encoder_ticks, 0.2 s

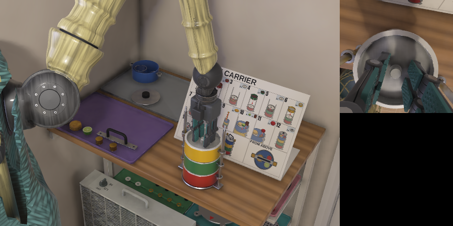R joints 152 32 -61 131 59 -13 109, 250 -663 1035, 1 -2 -100, -79 -61 0, 30. Torso joints 815. Base. Camera -882 -269 1985, 79 -20 -59, -23 -97 2
3773,2410,1349,3543,2721,1897,3285,30,815,0,0,2048

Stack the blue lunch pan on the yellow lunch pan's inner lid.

3760,2352,1325,3552,2707,1839,3307,30,815,0,0,2048
